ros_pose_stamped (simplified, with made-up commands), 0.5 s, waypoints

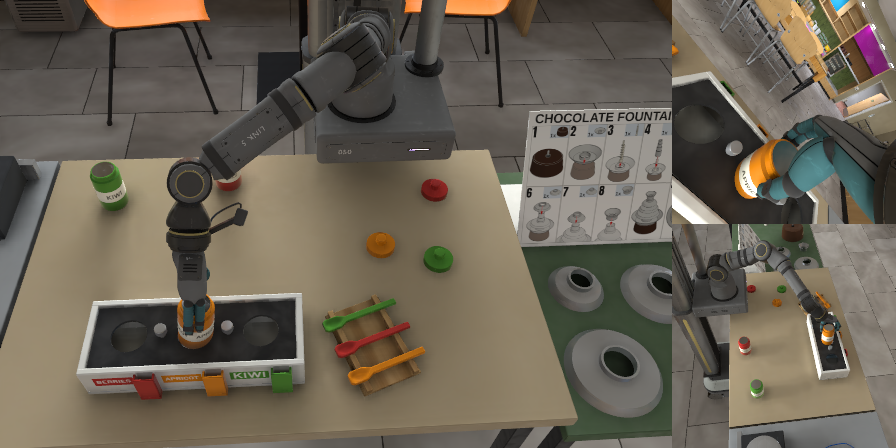R 565 -314 139, 1 -11 -99, 100 -1 1, 52, tips 12 4 105, 18 68 105, 4 68 105. Base. Camera 1083 -151 962, -64 7 -77, 7 100 2
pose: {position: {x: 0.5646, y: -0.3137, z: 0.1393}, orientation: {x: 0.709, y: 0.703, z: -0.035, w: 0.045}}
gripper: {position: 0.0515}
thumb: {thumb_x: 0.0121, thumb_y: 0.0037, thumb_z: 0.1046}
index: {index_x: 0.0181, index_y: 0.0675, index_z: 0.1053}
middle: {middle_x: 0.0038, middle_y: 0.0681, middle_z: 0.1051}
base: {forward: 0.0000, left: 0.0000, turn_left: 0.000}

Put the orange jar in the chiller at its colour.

pose: {position: {x: 0.5654, y: -0.3245, z: 0.0890}, orientation: {x: 0.711, y: 0.704, z: 0.003, w: 0.007}}
gripper: {position: 0.0369}
thumb: {thumb_x: 0.0151, thumb_y: 0.0237, thumb_z: 0.1037}
index: {index_x: 0.0168, index_y: 0.0557, index_z: 0.1042}
middle: {middle_x: 0.0043, middle_y: 0.0611, middle_z: 0.1038}
base: {forward: 0.0002, left: 0.0001, turn_left: 0.000}
